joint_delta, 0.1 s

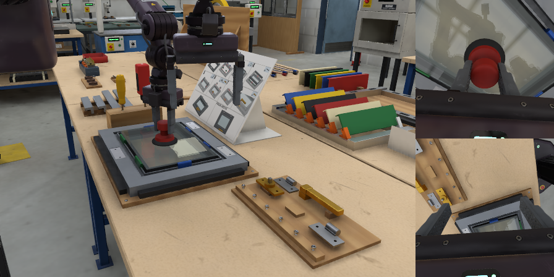R joints 133 58 -129 129 -76 16 81, 376 -245 267, 0 0 -100, -96 26 0, 110. L joints 99 24 -126 108 -57 -2 25, 406 101 91, 0 1 -100, 56 -83 -1, 39. Torso joints 851. Base. Camera 96 -838 452, 40 84 -37, 90 -43 0

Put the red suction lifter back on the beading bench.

R500500500501500500501500 L491535512520508476484490 B500500500
